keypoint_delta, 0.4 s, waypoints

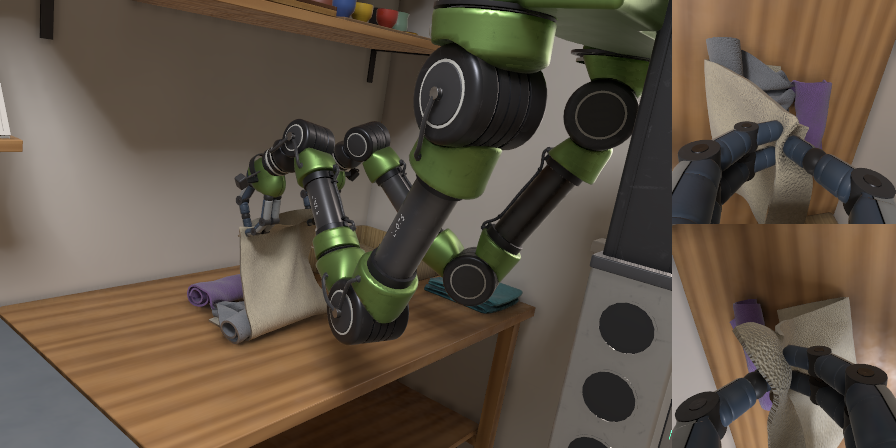R -12 314 1335, -20 96 19, 68 27 -68, 0, tips 0 -6 142, 12 7 144, -12 8 145. L -133 318 1199, -20 96 18, -75 -27 60, 0, tips 0 8 142, 12 -9 145, -12 -10 145. Base. Camera 533, 3 23 97, 99 -13 0

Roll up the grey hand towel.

R497499503499500499499500500t500518490i500486493m500485493 L497499502503500499496498504t500482490i500516492m500516493 B500500500
